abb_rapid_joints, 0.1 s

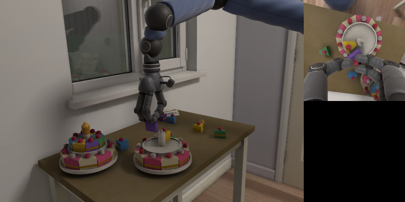R joints 113 21 -114 97 -71 19 97, 796 -36 148, 1 2 -100, 37 93 3, 5, tips 0 -15 158, 15 12 160, -15 12 160. Torso joints 592. Base. Camera 595 790 441, 23 -94 -25, -97 -23 -4
MoveAbsJ [112.9,21.0,-113.6,96.7,-71.0,18.7,96.8], vmax, fine, tool0;
g_MoveTo 4.6;
Set_thumb [0.0,-14.8,158.0];
Set_index [15.2,12.1,159.7];
Set_middle [-15.2,12.5,160.3];
Set_torso [591.9];
Set_base [0.0,0.0,0.0];

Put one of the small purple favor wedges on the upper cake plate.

MoveAbsJ [112.8,20.9,-113.7,97.0,-70.8,18.1,96.6], vmax, fine, tool0;
g_MoveTo 0.0;
Set_thumb [0.0,-11.1,156.1];
Set_index [15.2,9.5,158.6];
Set_middle [-15.2,8.8,158.9];
